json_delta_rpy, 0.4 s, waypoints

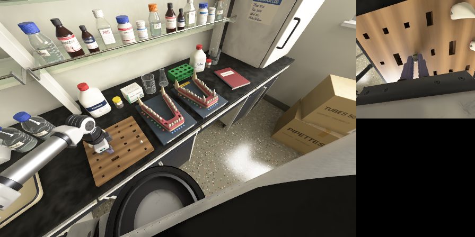R 581 214 45, 1 0 -100, 95 30 0, 12. Base. Camera 241 -25 611, 57 -21 -79, -34 -94 0

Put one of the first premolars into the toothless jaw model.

{"arm": {"position": {"x": 5.0, "y": -20.8, "z": 60.0}, "rotation": {"roll": 0.1, "pitch": 0.3, "yaw": -5.5}, "grip": 0.08}, "base": {"forward": -0.1, "left": 0.1, "turn_left": 0.0}}
